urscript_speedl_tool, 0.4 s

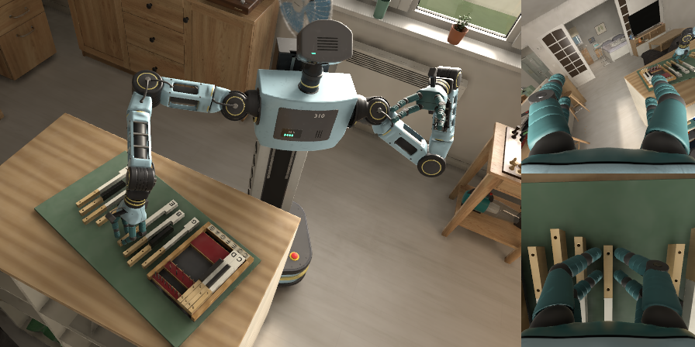R -275 1147 676, -23 93 -28, -76 0 64, 16, tips 19 -16 131, 19 16 131, -19 16 131, -19 -17 131. L 531 744 874, -60 8 -79, -70 42 58, 112, tips 19 66 131, 19 -66 131, -19 -66 131, -19 66 131. Base. Camera 1184, 9 76 64, 99 -12 0

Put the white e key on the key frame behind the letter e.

speedl(in_tool([0.000, 0.001, 0.003, 0.00, 0.00, 0.00]), a=5) # right
rq_move(237) # right
set_thumb([0.000, 0.010, 0.001]) # right
set_index([0.000, -0.008, 0.000]) # right
set_middle([0.000, -0.011, 0.000]) # right
set_ring([0.000, 0.012, 0.001]) # right
speedl(in_tool([0.000, 0.000, 0.000, 0.00, 0.00, 0.00]), a=5) # left
rq_move(0) # left
set_thumb([0.000, 0.000, 0.000]) # left
set_index([0.000, 0.000, 0.000]) # left
set_middle([0.000, 0.000, 0.000]) # left
set_ring([0.000, 0.000, 0.000]) # left
set_base([0.000, 0.000, 0.000])
